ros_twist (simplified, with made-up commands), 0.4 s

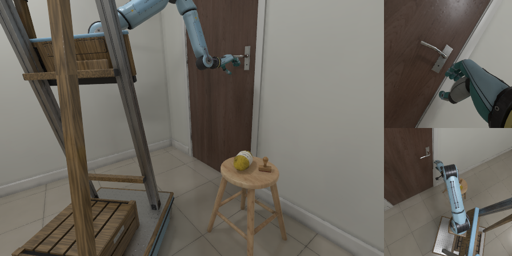R 598 -661 946, 57 -53 -63, 38 -50 77, 44, tips 15 17 125, 21 76 126, 4 76 125, -12 77 122, -28 79 109. Camera -654 -622 960, 94 18 -30, 17 -98 -5

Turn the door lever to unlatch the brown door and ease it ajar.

twist: {linear: {x: 0.160, y: 0.067, z: 0.127}, angular: {x: -0.29, y: -0.10, z: 0.29}}
gripper: {position: 0.044}
thumb: {thumb_x: 0.000, thumb_y: 0.000, thumb_z: 0.000}
index: {index_x: 0.000, index_y: 0.000, index_z: 0.000}
middle: {middle_x: 0.000, middle_y: 0.000, middle_z: 0.000}
ring: {ring_x: 0.000, ring_y: 0.000, ring_z: 0.000}
little: {little_x: 0.000, little_y: 0.000, little_z: 0.000}
